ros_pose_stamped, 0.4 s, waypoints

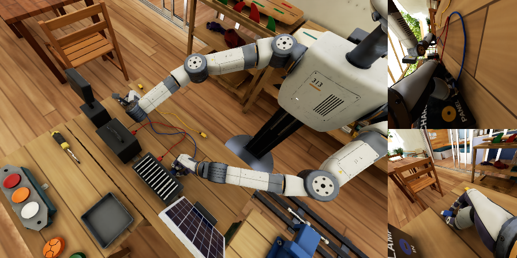R 558 -707 24, 27 -65 -71, -89 -45 7, 5, tips 16 31 124, 16 58 125, 7 44 65, -10 41 58, -22 40 53. L 633 -246 22, 66 -27 -70, 38 93 0, 5, tips 15 -31 124, 16 -58 126, 7 -44 64, -10 -41 57, -21 -41 52. Base. Camera 775 -95 791, -41 -27 -87, -68 73 9
right_pose: {position: {x: 0.5576, y: -0.7073, z: 0.0238}, orientation: {x: 0.792, y: -0.475, z: 0.309, w: 0.227}}
right_gripper: {position: 0.0053}
right_thumb: {thumb_x: 0.0158, thumb_y: 0.0306, thumb_z: 0.1240}
right_index: {index_x: 0.0158, index_y: 0.0579, index_z: 0.1252}
right_middle: {middle_x: 0.0068, middle_y: 0.0439, middle_z: 0.0653}
right_ring: {ring_x: -0.0098, ring_y: 0.0407, ring_z: 0.0577}
right_little: {little_x: -0.0216, little_y: 0.0405, little_z: 0.0525}
left_pose: {position: {x: 0.6334, y: -0.2457, z: 0.0218}, orientation: {x: 0.177, y: 0.905, z: -0.075, w: 0.380}}
left_gripper: {position: 0.0051}
left_thumb: {thumb_x: 0.0152, thumb_y: -0.0312, thumb_z: 0.1244}
left_index: {index_x: 0.0157, index_y: -0.0584, index_z: 0.1257}
left_middle: {middle_x: 0.0069, middle_y: -0.0443, middle_z: 0.0640}
left_ring: {ring_x: -0.0096, ring_y: -0.0410, ring_z: 0.0573}
left_little: {little_x: -0.0215, little_y: -0.0405, little_z: 0.0519}
base: {forward: 0.0000, left: 0.0000, turn_left: 0.000}

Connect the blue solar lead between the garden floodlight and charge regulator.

right_pose: {position: {x: 0.5607, y: -0.7085, z: 0.0467}, orientation: {x: 0.852, y: -0.357, z: 0.338, w: 0.180}}
right_gripper: {position: 0.0000}
right_thumb: {thumb_x: 0.0168, thumb_y: 0.0386, thumb_z: 0.1221}
right_index: {index_x: 0.0168, index_y: 0.0502, index_z: 0.1234}
right_middle: {middle_x: 0.0069, middle_y: 0.0450, middle_z: 0.0623}
right_ring: {ring_x: -0.0098, ring_y: 0.0410, ring_z: 0.0571}
right_little: {little_x: -0.0216, little_y: 0.0415, little_z: 0.0505}
left_pose: {position: {x: 0.6166, y: -0.2466, z: 0.0484}, orientation: {x: 0.131, y: 0.912, z: -0.055, w: 0.384}}
left_gripper: {position: 0.0000}
left_thumb: {thumb_x: 0.0170, thumb_y: -0.0501, thumb_z: 0.1181}
left_index: {index_x: 0.0188, index_y: -0.0400, index_z: 0.1182}
left_middle: {middle_x: 0.0069, middle_y: -0.0452, middle_z: 0.0632}
left_ring: {ring_x: -0.0106, ring_y: -0.0419, ring_z: 0.0564}
left_little: {little_x: -0.0216, little_y: -0.0420, little_z: 0.0505}
base: {forward: 0.0000, left: 0.0000, turn_left: 0.001}
